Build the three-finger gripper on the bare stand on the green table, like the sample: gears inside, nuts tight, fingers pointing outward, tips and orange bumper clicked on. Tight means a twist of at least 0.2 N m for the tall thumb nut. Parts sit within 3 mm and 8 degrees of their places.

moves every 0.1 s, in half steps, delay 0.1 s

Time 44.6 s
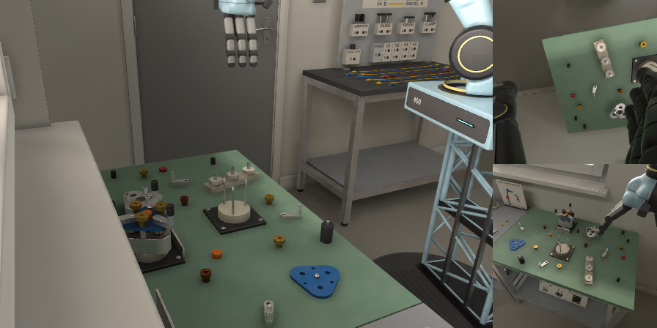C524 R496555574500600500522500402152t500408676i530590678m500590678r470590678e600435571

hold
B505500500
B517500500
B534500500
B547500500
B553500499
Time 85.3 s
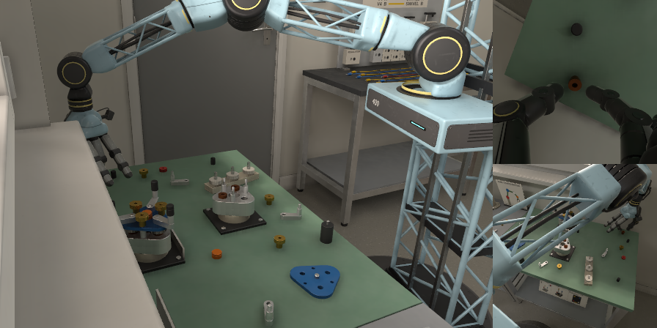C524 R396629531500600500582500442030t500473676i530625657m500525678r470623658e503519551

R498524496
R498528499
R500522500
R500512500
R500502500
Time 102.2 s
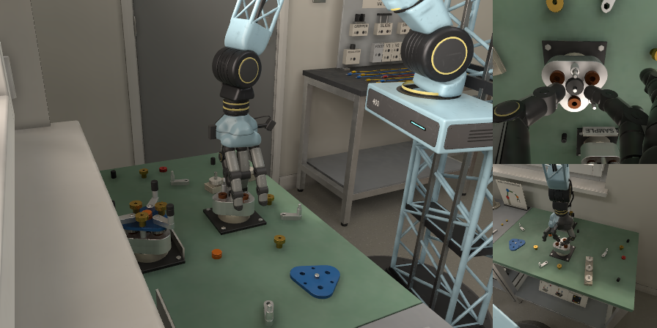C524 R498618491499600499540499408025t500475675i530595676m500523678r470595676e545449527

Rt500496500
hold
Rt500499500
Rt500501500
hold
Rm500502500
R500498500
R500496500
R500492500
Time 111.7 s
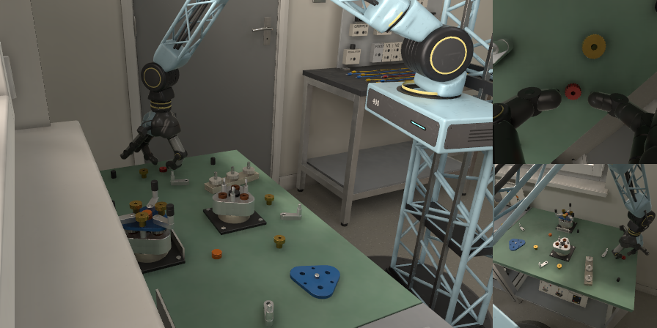C524 R441638560496600502412496547033t500471658i530623659m500527660r470625657e516482534

R501510498
R502512501
R499512502
R500512500
R500510500
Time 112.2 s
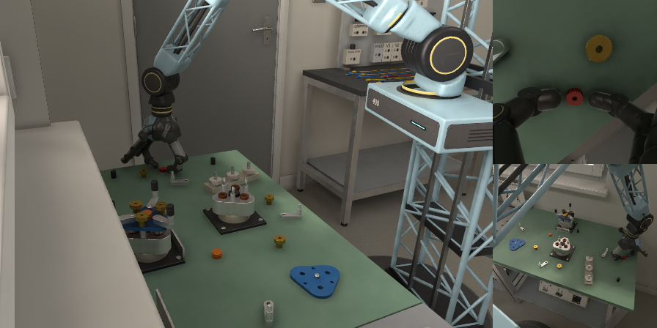C524 R441641560496600502412496547033t500471658i530623659m500527660r470625657e515484534

R500500500
hold
Rt500499501
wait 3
Rt500501501i500502498m500499500
R502500501t500504501m500495500
Rt500505500
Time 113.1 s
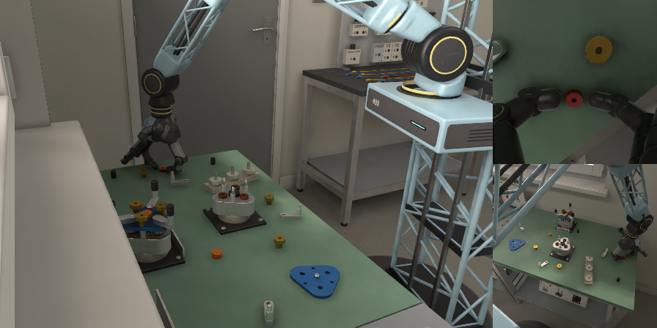C524 R441641560496600502412496547033t500471657i530623659m500527660r470625657e515484534

Rm500495500
Rt500503500m500495500
Rt500503500m500495500
Rt500503500m500495500
Rt500499500m500499500
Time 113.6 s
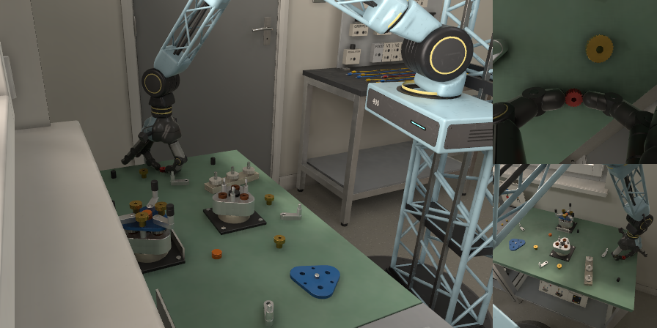C524 R441641560496600502412496547021t500476658i530622660m500520660r470625657e515484535

Rt500500499i500502498m500497498r500498502
Rt500502498i500498502m500494496r500493506
Ri500493506m500495497r500493506
Rt500504499i500491507m500495498r500492506
Ri500491506r500492506
R500500500i500493505r500492506
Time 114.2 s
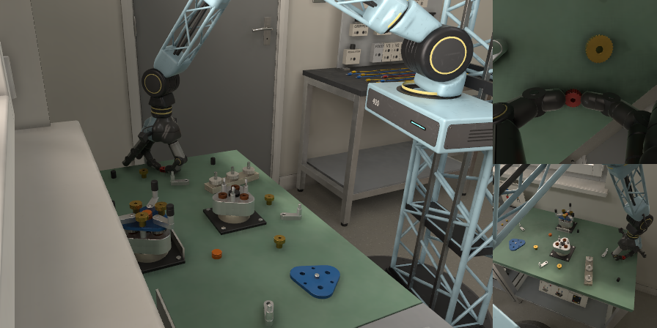C524 R441641560496600502412496547018t500476657i530616665m500517659r470618663e515484535

Ri500493505r500492505
Ri500492505m500494498r500492505
R500502500501500498500i500495504r500492505
Ri500497502r500492505
Ri500495503r500492504
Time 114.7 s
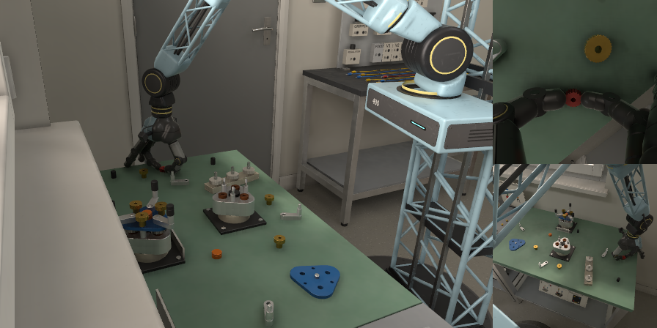C524 R441641560495600502412495547017t500477658i530610669m500517660r470605671e515484534

hold
hold
Ri500494504r500496501
hold
hold
R501490498
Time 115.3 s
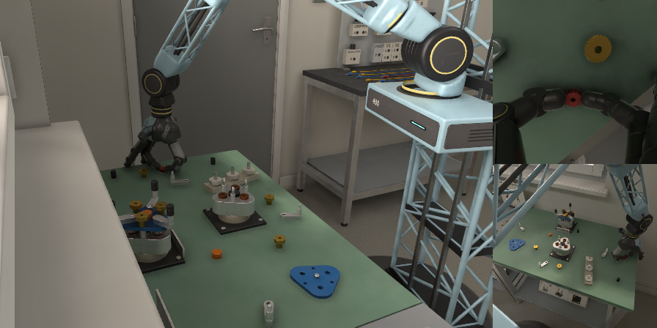C524 R441641560495600502412495547017t500477658i530610669m500517660r470595676e515484534

R505474496t500504498i500496503
R511460486498498499500
R521452471500494500500
R539454451501492498500i500501499
R552460434501490498500
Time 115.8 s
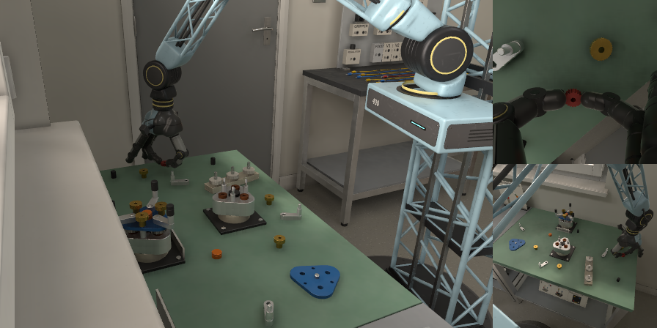C524 R443634558495600502411495545017t500477658i530606671m500517660r470594676e519478532

R559466424499488497500
R562468419499486497500i500498501
R564470420499486497500i500496502
R564470420500486500500
R564472420499486497500i500496502
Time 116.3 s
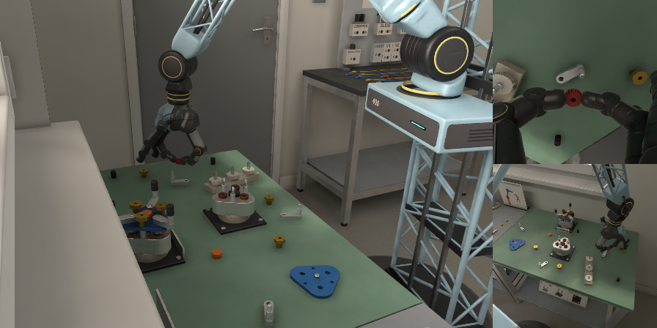C524 R458625538496600502407496535017t500477658i530605672m500517660r470594676e530464523

R565472418499486497500i500496502
R565472418499488497500
R564470420499488497500i500496502
R562470419499486497500
R562472419501486498500
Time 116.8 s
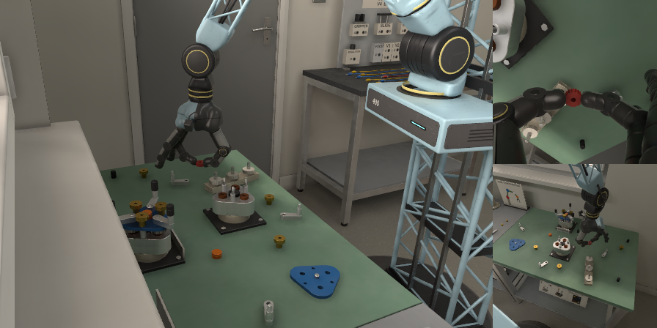C524 R475617518496600501403496524017t500477658i530600674m500517660r470594676e544453513

R564474420500486500500i500498501
R564476420498486499500
R557488427499488497500
R548500438499490497500
R534512455
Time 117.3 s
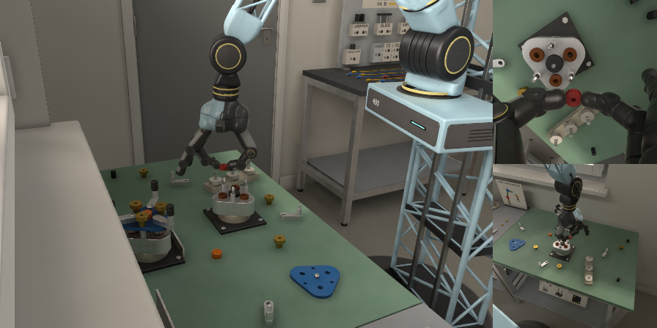C524 R491611497496600501401496512017t500477658i530597676m500517660r470594676e557446505

R521518475500496500500
R509516489
hold
R500500500498500499500
hold
